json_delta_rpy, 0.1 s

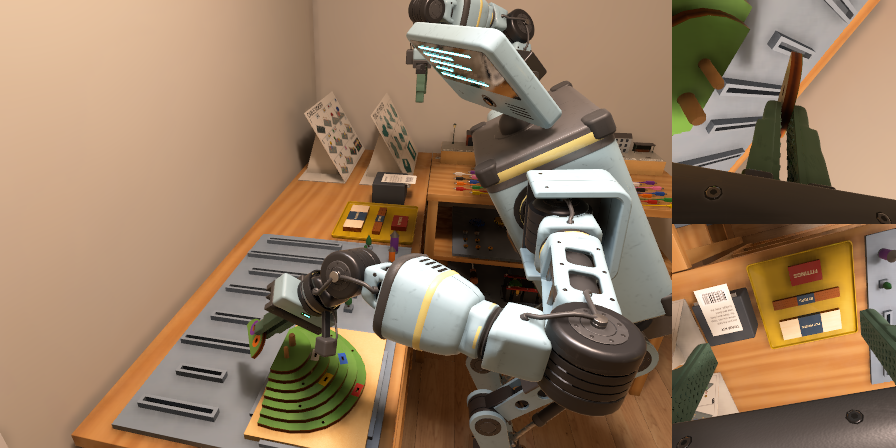R 352 -251 395, 0 0 -100, 0 100 0, 110. L 551 475 136, 74 -5 -68, 64 38 67, 7. Base. Camera 288 1016 635, 21 -86 -46, -97 -23 -2

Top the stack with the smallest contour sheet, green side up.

{"left": {"position": {"x": -4.1, "y": -0.5, "z": 1.2}, "rotation": {"roll": 0.7, "pitch": -3.5, "yaw": -2.7}, "grip": 0.00}}
